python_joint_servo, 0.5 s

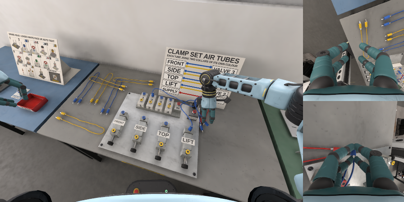R joints 85 44 -109 79 -78 96 51, 423 -294 70, -49 -12 -86, -84 33 43, 0, tips 19 -3 132, 19 7 132, -19 6 132, -19 -5 132. L joints 99 76 -93 67 -84 102 -43, 441 547 234, -8 -12 -99, 83 -56 0, 25, tips 19 20 131, 19 -20 131, -19 -20 131, -19 20 131. Torso joints 757. Base. Head -1 52. Camera 129 0 611, 62 -1 -79, -1 -100 0
right.servo_j([1.485, 0.770, -1.903, 1.377, -1.367, 1.671, 0.897])
right.gripper.move(0.000)
right.move_thumb(0.019, -0.003, 0.132)
right.move_index(0.019, 0.007, 0.132)
right.move_middle(-0.019, 0.006, 0.132)
right.move_ring(-0.019, -0.005, 0.132)
left.servo_j([1.733, 1.329, -1.619, 1.167, -1.471, 1.779, -0.747])
left.gripper.move(0.025)
left.move_thumb(0.019, 0.020, 0.131)
left.move_index(0.019, -0.020, 0.131)
left.move_middle(-0.019, -0.020, 0.131)
left.move_ring(-0.019, 0.020, 0.131)
torso.move(0.757)
base.move(0.000, 0.000, 0.000)
head.move(-0.015, 0.905)

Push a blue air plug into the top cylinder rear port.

right.move_thumb(0.019, 0.011, 0.124)
right.move_index(0.019, -0.015, 0.120)
right.move_middle(-0.019, -0.016, 0.120)
right.move_ring(-0.019, 0.017, 0.120)
left.move_index(0.019, -0.020, 0.132)
left.move_middle(-0.019, -0.020, 0.132)
left.move_ring(-0.019, 0.021, 0.132)
